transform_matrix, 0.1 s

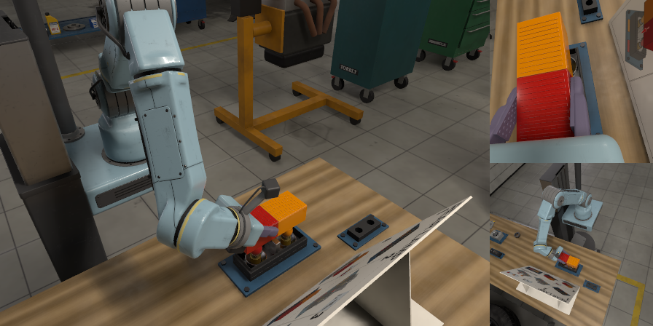R 120 -508 106, 82 -1 -57, -1 -100 0, 57. Base. Camera -209 -874 606, 49 65 -58, 80 -60 -1
matrix: 0.571 -0.007 0.821 0.120 -0.002 -1.000 -0.008 -0.508 0.821 0.003 -0.571 0.106; gripper: 0.057
base: 0.000 0.000 0.000

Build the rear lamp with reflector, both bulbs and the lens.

matrix: 0.571 -0.007 0.821 0.120 -0.002 -1.000 -0.007 -0.510 0.821 0.002 -0.571 0.104; gripper: 0.048
